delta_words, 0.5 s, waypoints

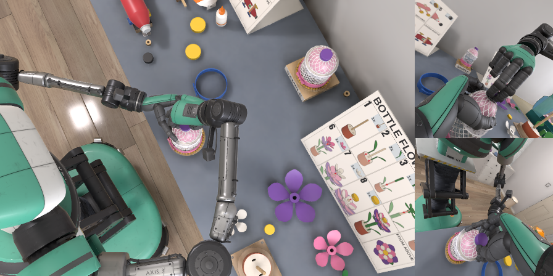R -58 1201 263, -1 100 0, -96 -1 27, 24, tips 14 28 124, 24 67 125, 6 66 125, -10 40 60, -21 39 54. L -59 1241 264, 60 18 -78, -80 10 -60, 63, tips 16 -5 125, 21 -80 125, 5 -85 125, -13 -91 122, -27 -86 109. Base. Camera 1370, 0 98 19, 100 0 0

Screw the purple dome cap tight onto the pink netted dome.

R left 1 down 1 near 2 cw 57 close 15t503524492i498487496m500489496r500502496l500501497 L right 0 tipaway 0 close 15t499478499i499506500m500506499r500503500l501502500 B500500500
